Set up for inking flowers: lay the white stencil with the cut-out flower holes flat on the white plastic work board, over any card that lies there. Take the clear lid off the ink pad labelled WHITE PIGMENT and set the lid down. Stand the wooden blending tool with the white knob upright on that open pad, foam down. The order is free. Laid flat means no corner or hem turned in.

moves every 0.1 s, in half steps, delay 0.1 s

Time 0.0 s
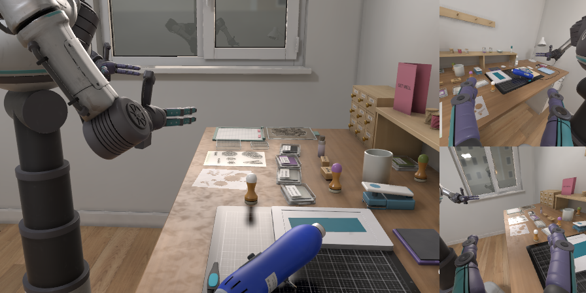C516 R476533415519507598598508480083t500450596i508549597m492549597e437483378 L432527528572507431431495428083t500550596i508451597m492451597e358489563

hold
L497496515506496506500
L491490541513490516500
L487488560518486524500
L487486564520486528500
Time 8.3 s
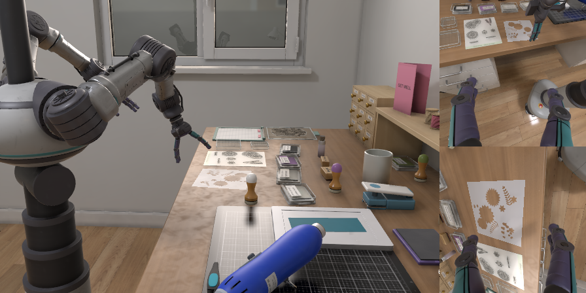C516 R479586529542591497409542506083t500450596i508549597m492549597e461516484 L424563569565571472460500408083t500550596i508451597m492451597e362500550

R500516500e501522497 L500516500e499522494
hold
hold
hold
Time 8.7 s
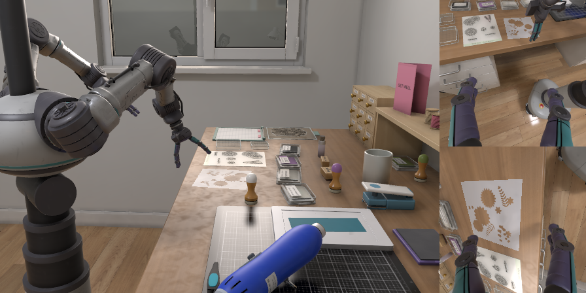C516 R479589529542591497409542506083t500450596i508549597m492549597e461521483 L424566569565571472460500408083t500550596i508451597m492451597e362505549

hold
hold
R500522496500496500500
R501544493502492499500
R500556491502490499500
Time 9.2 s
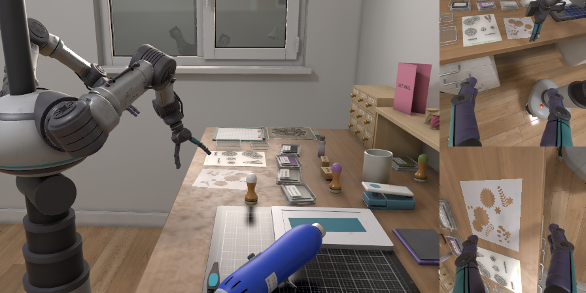C516 R479591529542591497409542505083t500450596i508549597m492549597e461521483 L424566569565571472460500408083t500550596i508451597m492451597e362505549

R497558490500490500500
R498550492500492500500
R500538496500494500500e509526504
R500530496e513526502
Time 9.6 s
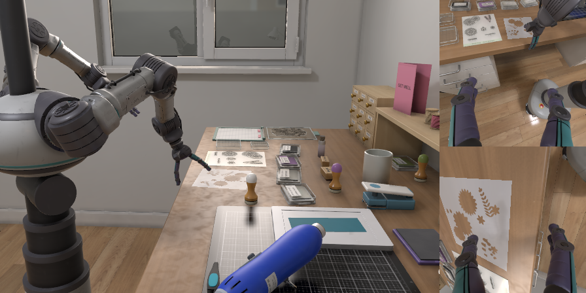C516 R479603527542591501409542499083t500450596i508549597m492549597e461526486 L424566569565571472460500408083t500550596i508451597m492451597e362505549

R499524498e510522501
R500514500
hold
hold
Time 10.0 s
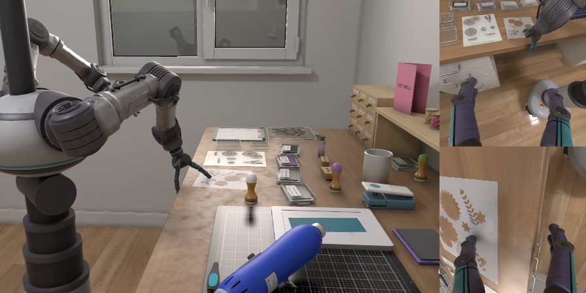C516 R479608527542591501409542498083t500448595i508549597m492549597e463531486 L424566569565571472460500408083t500550596i508451597m492451597e362505549

Rt500503501
R496502497500500500500
R484506491500500496500t500504502e495500503
R469510485501500488500e489500506
R464514483500500479500t500506503e476506515
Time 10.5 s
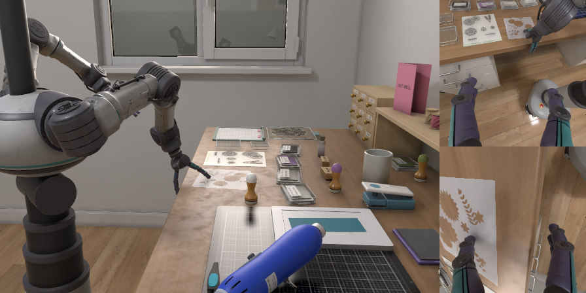C516 R478608526544590501410544498083t500447594i508549597m492549597e463530486 L424566569565571472460500408083t500550596i508451597m492451597e362505549

R463516482500500470500t500508503e467516523
R464516481500500466500t500509504e464520522
R465516482502500467500t500510504e470532521
R467516481502500467500t500510504e485546515
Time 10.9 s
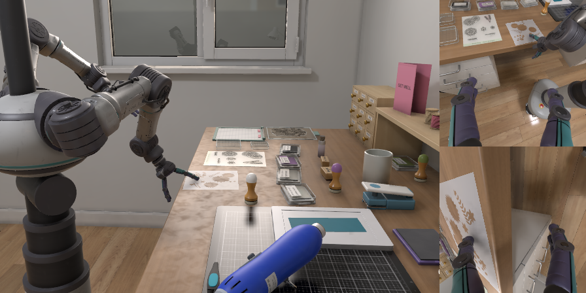C516 R470611522561579501421561498083t500446594i508549597m492549597e456533490 L424566569565571472460500408083t500550596i508451597m492451597e362505549

R470510482502500470500t500511505e499550507
R483486489501500481500t500512505e512524498
R498460496t500512505e526492488
R513456502t500506502e532480483
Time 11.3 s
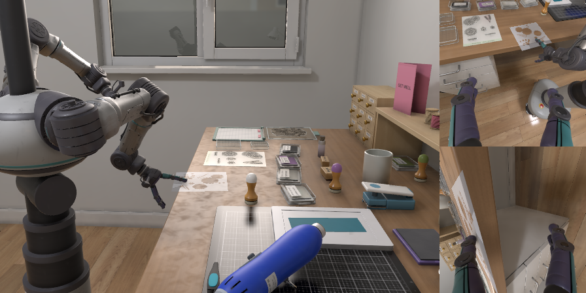C516 R465611519576565503435576499083t500451597i508549597m492549597e455540492 L424566569565571472460500408083t500550596i508451597m492451597e362505549

R520466503t500496498e530488484
R514480501t500493497e519496490
hold
hold
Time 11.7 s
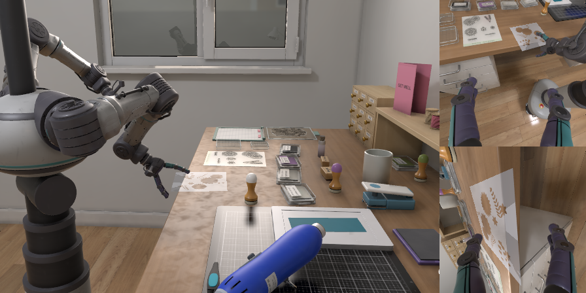C516 R468604520576564503436577499083t500454597i508549597m492549597e461538488 L424566569565571472460500408083t500550596i508451597m492451597e362505549

hold
Rt500507500i500494500m500494500
Rt500515503i500485503m500485503
Rt500530504i500471504m500471504
Rt500538500i500471501m500471501
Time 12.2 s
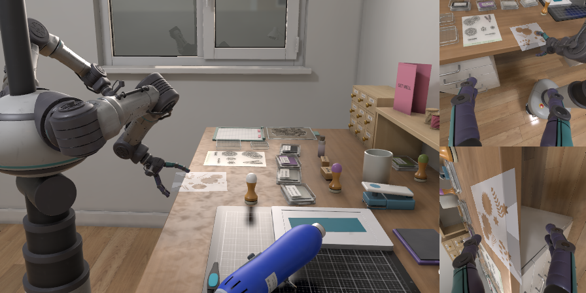C516 R468604520577564503436577499075t500457597i508543598m492543598e461538488 L424566569565571472460500408083t500550596i508451597m492451597e362505549

Rt500532496i500472497m500472497
Rt500521493i500476494m500476494
Rt500510495i500483494m500483494
hold
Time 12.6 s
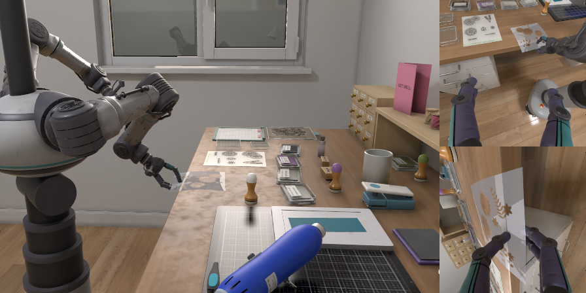C516 R468604520577564503436577499005t500494596i508510598m492510598e461538488 L424566569565571472460500408083t500550596i508451597m492451597e362505549

hold
hold
hold
R503470501
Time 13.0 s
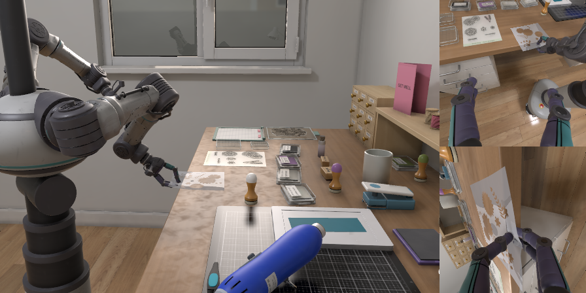C516 R468604520577564503436577499000t500495595i508504595m492505596e461538488 L424566569565571472460500408083t500550596i508451597m492451597e362505549

R504436500
R506412499e511440478
R509400500e513436470
R509394500e510434465
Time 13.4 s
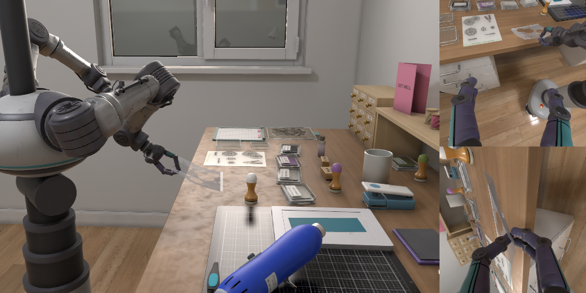C516 R468592520576564503436577499000t500496595i508503595m492504595e463529486 L424566569565571472460500408083t500550596i508451597m492451597e362505549

R508392498e505436463
R508392498e501440461
R512394496e500446459
R527404483e509454450
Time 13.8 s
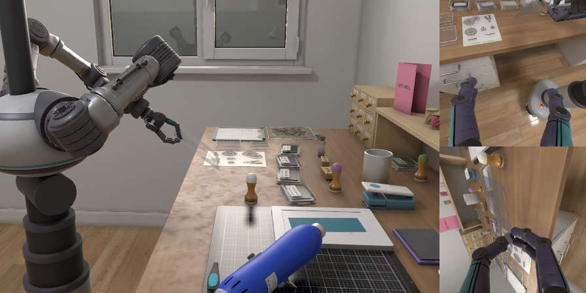C516 R470569519576564503436576499000t500496595i508503595m492504595e464515477 L424566569565571472460500408083t500550596i508451597m492451597e362505549

R544420467e522462440
R564452450500502500500e537476430
R578480437e546490425
R582496433500502500500e547500420
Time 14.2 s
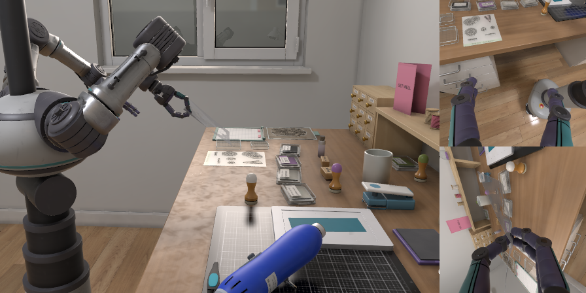C516 R479552513576565502435576499000t500496595i508503595m492504595e469507464 L424566569565571472460500408083t500550596i508451597m492451597e362505549

R583502430e542508418
R583502430500502500500e537514416
R583500430e532518417
R584500432498502501500e526522418
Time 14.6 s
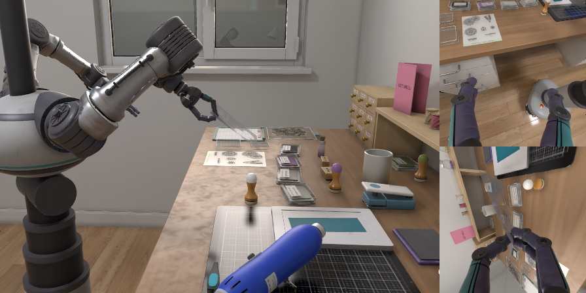C516 R498552498576565501435576500000t500496595i508503595m492504595e479508446 L424566569565571472460500408083t500550596i508451597m492451597e362505549

R584502432498504501500e519526422
R581502431e514530424
R581500431500502500500e509532429
R583502430501502502500e505534438
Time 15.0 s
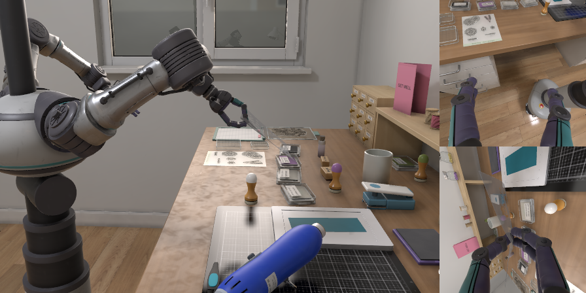C516 R516553483576565500435576500000t500496595i508503595m492504595e483514429 L424566569565571472460500408083t500550596i508451597m492451597e362505549

R584502432e502536444
R582500433500502500500e499532453
R581500431e500530462
R583500430500502500500e500528470
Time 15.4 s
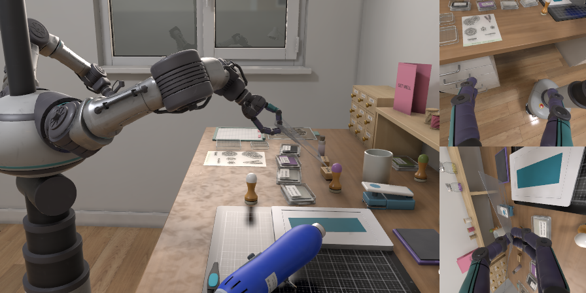C516 R534553468575566499434575501000t500496595i508503595m492504595e484521416 L424566569565571472460500408083t500550596i508451597m492451597e362505549

R583502430500504500500
R582504433
R578512435500502500500
R561542449
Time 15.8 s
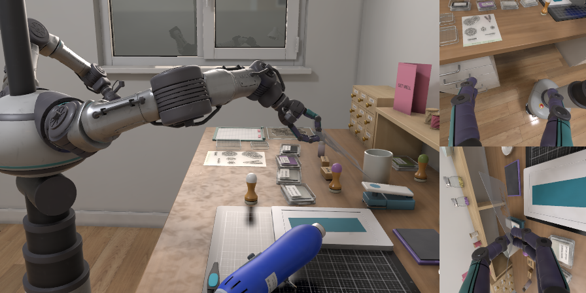C516 R552554453575566498434575503000t500496595i508503595m492504595e484526412 L424566569565571472460500408083t500550596i508451597m492451597e362505549

R538570466
R508582482
R481580494
R462570502e497530477
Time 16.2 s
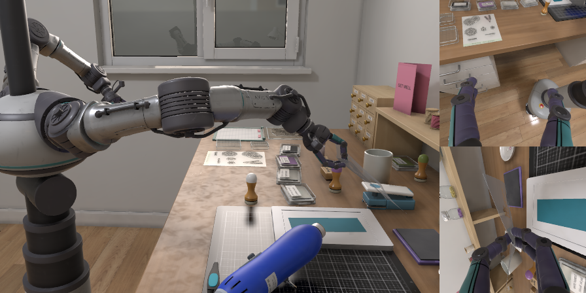C516 R561567445575567497434575503000t500496595i508503595m492504595e486531412 L424566569565571472460500408083t500550596i508451597m492451597e362505549

R455562504e493528474
R456558503e494524481
R461556503e495518487
R470554503e500516496
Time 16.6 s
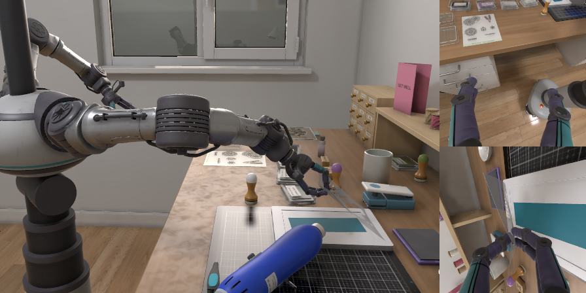C516 R551583446575566497434575503000t500495595i508503595m492503595e485537407 L424566569565571472460500408083t500550596i508451597m492451597e362505549

R478552501e504514503
R484548500e507512508
R487540500e507510510
R492524502
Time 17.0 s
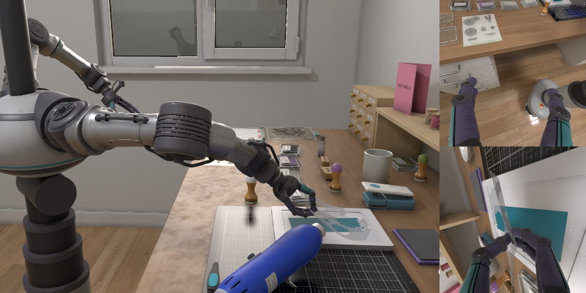C516 R547592446575566497434575503000t500495595i508503595m492504595e485539407 L424566569565571472460500408083t500550596i508451597m492451597e362505549

hold
hold
hold
hold
R493500499
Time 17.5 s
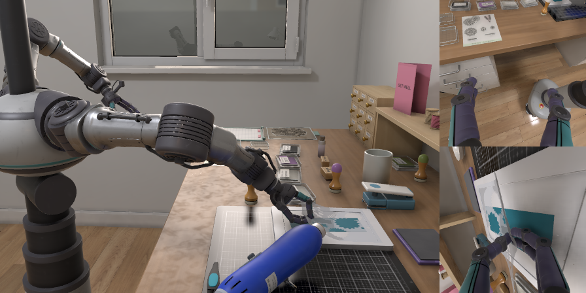C516 R546596446575566497434575503000t500495595i508503595m492504595e486540408 L424566569565571472460500408083t500550596i508451597m492451597e362505549

R487500500
R482498501
R484498500
R489500501
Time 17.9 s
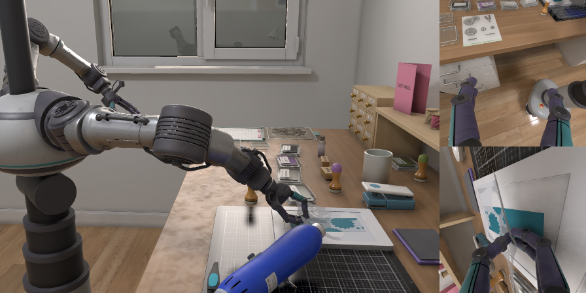C516 R543595446575566497434575503000t500495595i508503595m492504595e485540406 L424566569565571472460500408083t500550596i508451597m492451597e362505549

hold
hold
hold
Rt500485501i500504502m500504502
Rt500475501
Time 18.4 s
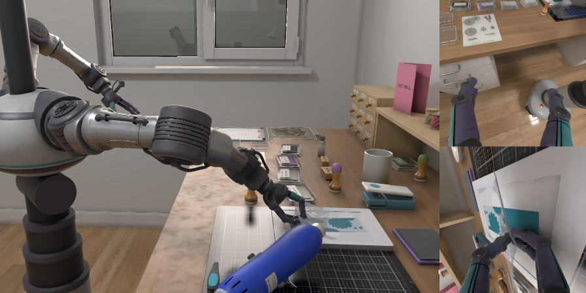C516 R542596446575566497434575503000t500495595i508503595m492504595e485541406 L424566569565571472460500408083t500550596i508451597m492451597e363505549

Ri500504502
hold
hold
hold
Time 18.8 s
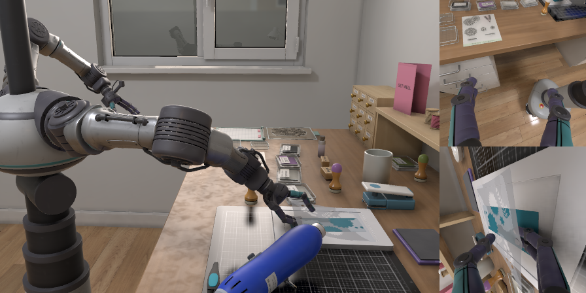C516 R542596446575566497434575503024t500472596i508507597m492507597e485541406 L424566569565571472460500408083t500550596i508451597m492451597e362505549

Rt500499500
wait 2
R482486501499502512500
R466474500501502522500
R467462502502500529500
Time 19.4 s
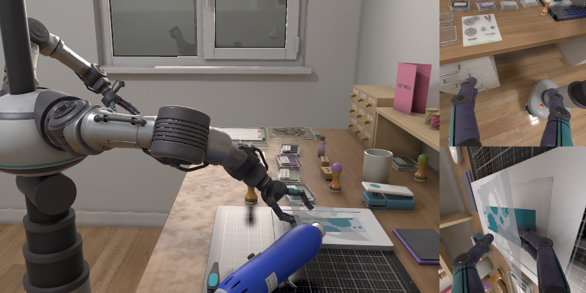C516 R540594446571571497429571504026t500470596i508507597m492507597e484540405 L424566569565571472460500408083t500550596i508451597m492451597e363505549

R478456501501500531500
R485450501501500531500
R487450500503500530500
R489454501502498529500
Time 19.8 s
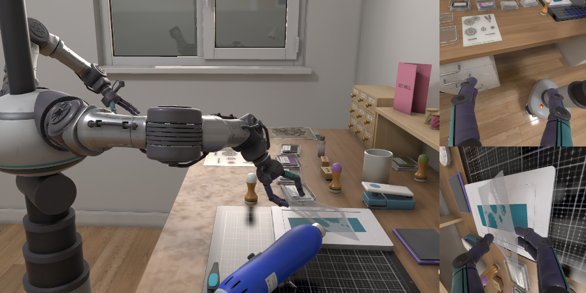C516 R535584447553585498415553504026t500470596i508507597m492507597e482539402 L424566569565571472460500408083t500550596i508451597m492451597e362505549

R491462500501498522500
R494478501500500513500
R498492501
hold
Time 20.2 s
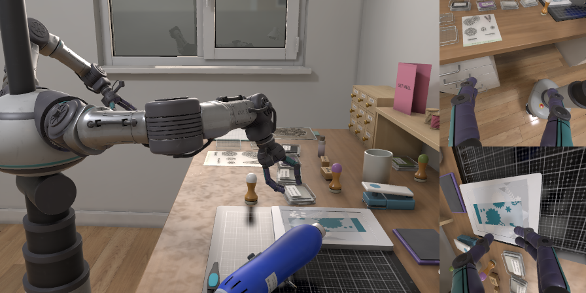C516 R533578447541591499409541504026t500470596i508507597m492507597e482536403 L424566569565571472460500408083t500550596i508451597m492451597e362505549

hold
Rt500499500i500501500
Rt500492500i500511503m500510503
Rt500477497i500533502m500533502
Rt500466490i500550494m500550494
Rt500467484i500554481m500554481
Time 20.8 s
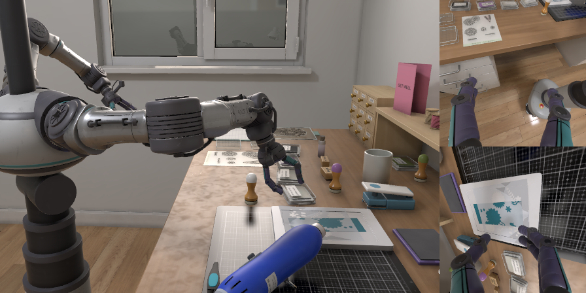C516 R533578447541591499409541504044t500462596i508518600m492517600e482535403 L424566569565571472460500408083t500550596i508451597m492451597e362505549

Rt500477484i500539479m500539479
Rt500488489
hold
hold
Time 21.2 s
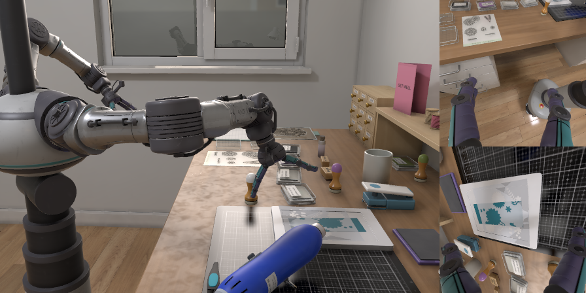C516 R533578447541591498409541504083t500429581i508570582m492568584e482535403 L424566569565571472460500408083t500550596i508451597m492451597e362505549

R503498514506514499500t500501501i500498502m500498502
R509496529513526500500t500504504i500495504m500495504
R510496535516532500500i500495504m500495504
R510496535516532500500i500495504m500496503
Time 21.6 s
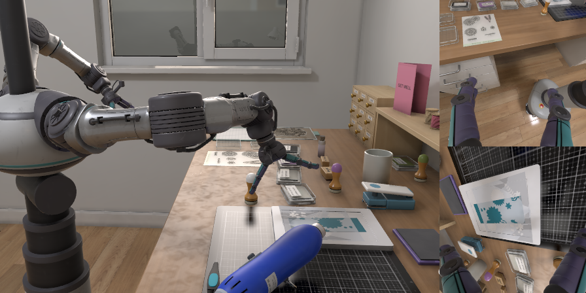C516 R534578450541591499410540515083t500429581i508570582m492568585e484533406 L424566569565571472460500408083t500550596i508451597m492451597e362505549

R510496535516532500500i500496503m500497502
R510496535516532500500m500498501
R510498535515532499500t500502501
R510498535515532499500t500503503
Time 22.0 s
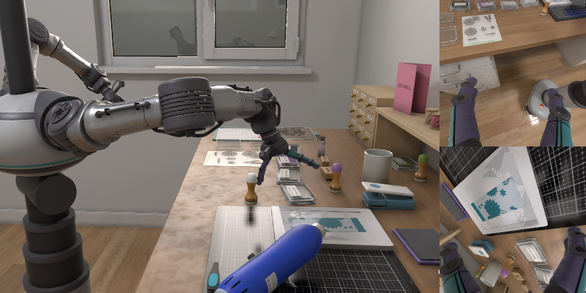C516 R536577458540592500417537541083t500432583i508564587m492564588e486529413 L424566569565571472460500408083t500550596i508451597m492451597e363505549

R509500534516532500500t500502502i500501499
R511500533516532500500t500505504i500496503m500495504e510504531
R511502533516532500500t500499499i500500499m500501500e508504532
R510504535516530500500t500502501i500499500m500501499
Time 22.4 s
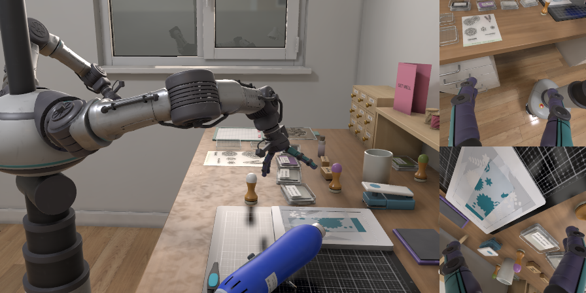C516 R538577465541591501430531564083t500434586i508563588m492562588e489528421 L424566569565571472460500408083t500550596i508451597m492451597e362505549

R510506540515530499500i500501499m500502498
R512508543515532499500
R514510542516532500500
R514512542516532500500
